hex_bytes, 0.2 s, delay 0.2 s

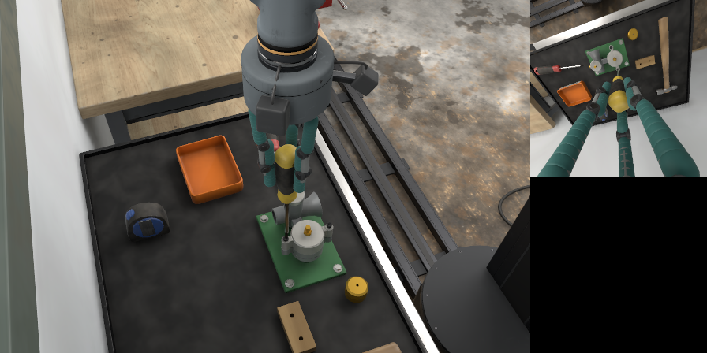R 17 566 456, 1 100 -2, 69 -2 -72, 31. Base. Camera 1775, -2 78 62, 100 2 0

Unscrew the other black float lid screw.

8038087F78267EADA5FE2800800800
